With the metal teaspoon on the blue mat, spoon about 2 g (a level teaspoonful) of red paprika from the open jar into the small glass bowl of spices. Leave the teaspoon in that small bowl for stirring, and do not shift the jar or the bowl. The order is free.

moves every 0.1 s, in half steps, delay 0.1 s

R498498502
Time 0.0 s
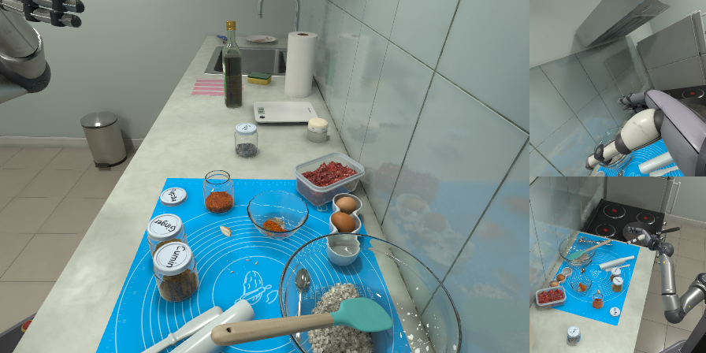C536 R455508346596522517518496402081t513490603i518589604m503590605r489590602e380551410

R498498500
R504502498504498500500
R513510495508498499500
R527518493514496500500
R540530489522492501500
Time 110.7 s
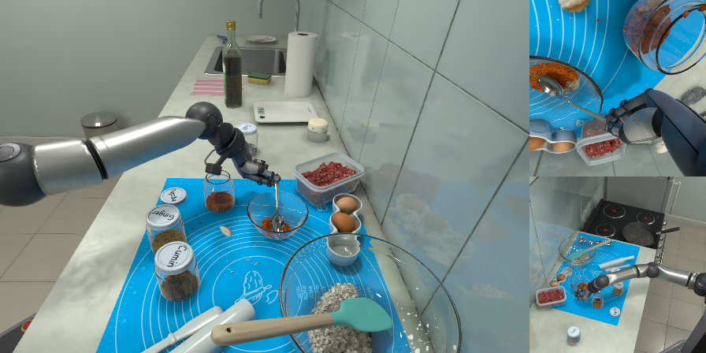C536 R511599387593533485480582554000t513535604i521544606m504544605r492536547e416565340

hold
hold
R498498500
hold
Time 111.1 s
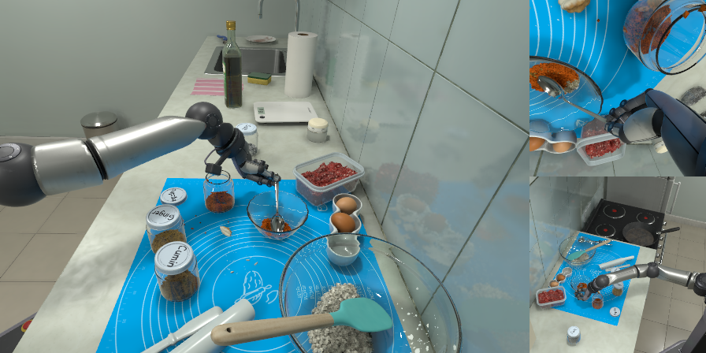C536 R511599387593533485480582554000t513535604i521544606m504544605r492536547e416565340

Rt500509497i498494498m500496498
Rt500501500i500499500m500499500
Rt500499500i500501500m500501500
Rt500498500i500503500m500503500
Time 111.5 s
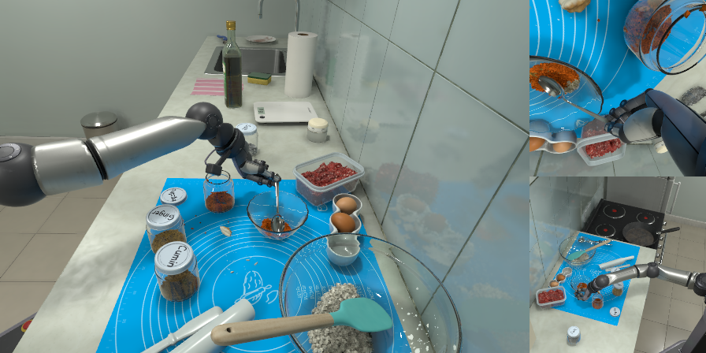C536 R511600387593533485480582554000t513534604i521544606m504545605r492536547e416565340

Rt500497499i500504499m500504499
Rt500493500i501510500m500508500r500499502
Rt499490500i500511500m500510500r500499504
Ri499508500m501508500r500500506
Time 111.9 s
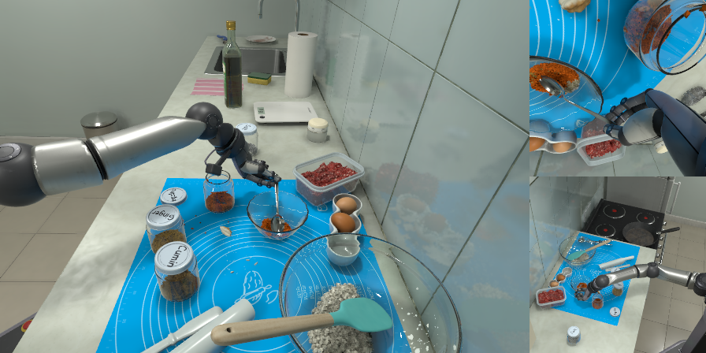C536 R511600387593533485480582554006t513531604i521549605m504549605r492536547e416565340

Rr500500505
Rr500499505
Ri499500500
hold
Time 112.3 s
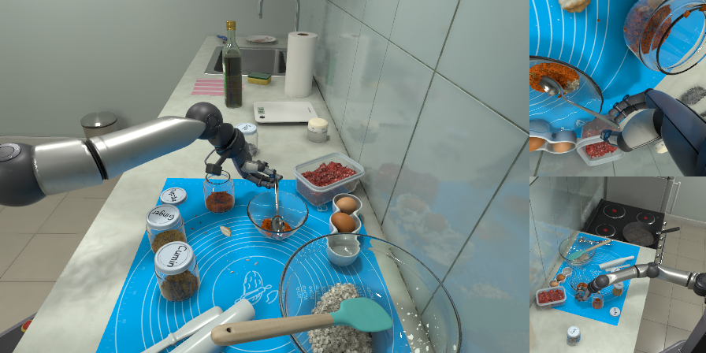C536 R511600387593533485480582554022t512523604i521557605m505557605r492535553e416565340

R494496503t500495500i500505500m500505500
R487494510i500505500
R475490523
R463486536
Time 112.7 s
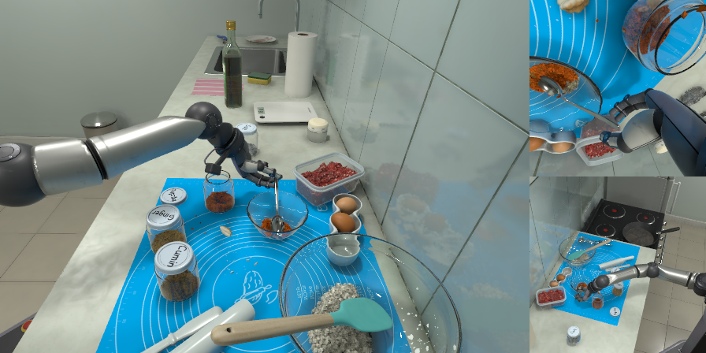C536 R510599387593533485480582554028t512519604i520560605m505560605r492534555e416565340

R457474543
R456454545
R461432540
R468414532
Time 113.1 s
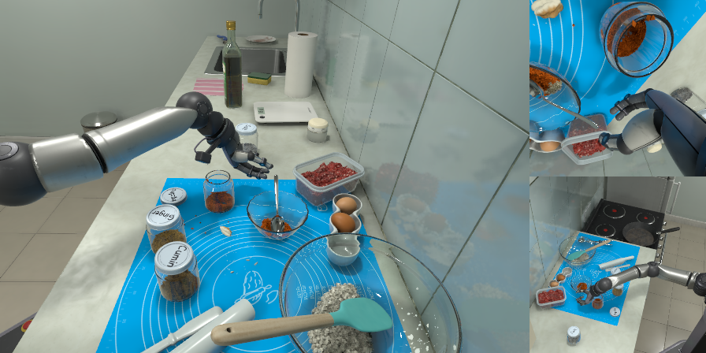C536 R504596394593533485480582554032t512518604i520562605m505562605r492534555e416564339

R475406525t500492500i500507500m500507500
R482402518t500490500i500509500m500509500
R484402514t500493500i500507500m500506500
R486400512t500489500i500511500m500511500
